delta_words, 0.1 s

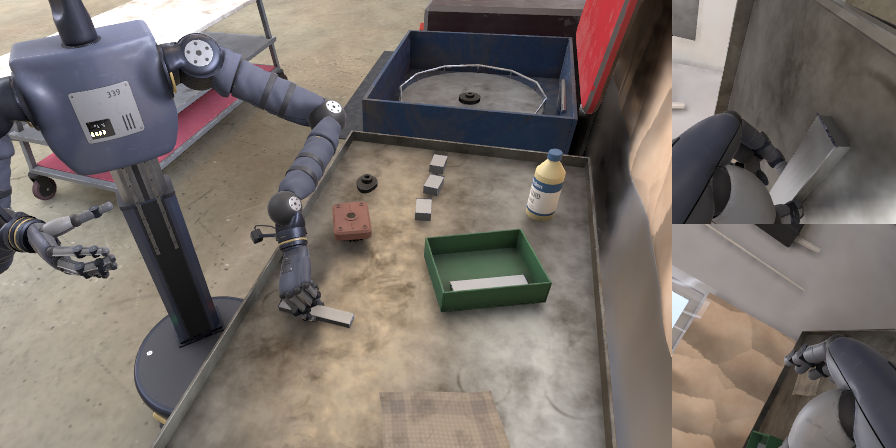R -419 491 603, 96 -8 28, 29 10 -95, 96, tips 15 -12 123, 21 106 124, 4 106 125, -13 107 122, -28 104 102. L -97 774 650, 50 84 -21, 34 3 94, 12, tips 12 -27 124, 15 -65 125, 7 -44 69, -9 -40 61, -21 -40 55. Camera 787, -4 64 77, 100 7 0

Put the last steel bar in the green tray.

R right 1 near 1 L down 1 tipaway 0 close 12t507462483i508537481m500500498r499500498l500500498
